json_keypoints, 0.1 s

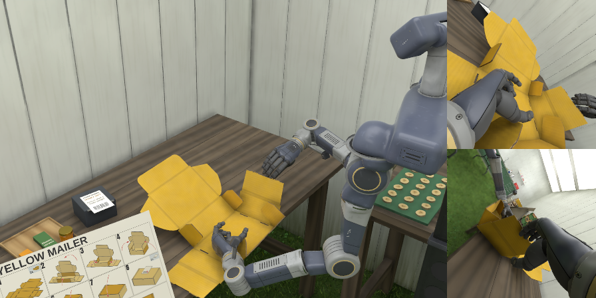R 515 -56 935, 35 53 -77, -24 85 47, 55, tips 15 12 124, 21 82 126, 4 82 125, -12 82 122, -27 84 109. L 502 194 865, 20 -98 -4, -98 -21 4, 46, tips 16 -5 124, 15 -88 125, 6 -44 75, -10 -40 66, -22 -39 60. Base. Camera -271 1228 1904, 54 -68 -50, -78 -62 0
{"right": {"points": [473.6, -119.5, 1028.1, 524.3, -87.8, 917.6, 506.0, -24.3, 952.7], "thumb": [14.9, 12.0, 124.1], "index": [20.8, 81.7, 125.7], "middle": [3.8, 81.9, 124.8], "ring": [-12.4, 82.3, 121.8], "little": [-27.4, 84.1, 109.2]}, "left": {"points": [477.0, 311.6, 870.1, 469.5, 187.5, 866.6, 533.6, 201.0, 864.1], "thumb": [15.6, -5.2, 124.0], "index": [15.1, -88.0, 125.0], "middle": [6.2, -43.5, 74.6], "ring": [-9.9, -40.3, 66.2], "little": [-21.7, -39.2, 59.8]}, "base": [0.0, 0.0, 0.000]}

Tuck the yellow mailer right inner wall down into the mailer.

{"right": {"points": [473.8, -119.1, 1027.8, 524.5, -87.6, 917.1, 506.1, -23.8, 952.4], "thumb": [15.0, 12.7, 124.2], "index": [20.8, 82.6, 125.9], "middle": [3.8, 82.3, 125.3], "ring": [-12.4, 82.4, 121.8], "little": [-27.3, 84.2, 109.2]}, "left": {"points": [477.5, 311.8, 870.1, 469.7, 187.7, 865.9, 534.3, 201.3, 863.4], "thumb": [15.2, -4.7, 123.8], "index": [15.1, -88.1, 125.0], "middle": [6.2, -43.7, 74.8], "little": [-21.5, -39.2, 59.9]}, "base": [0.1, 0.2, 0.001]}
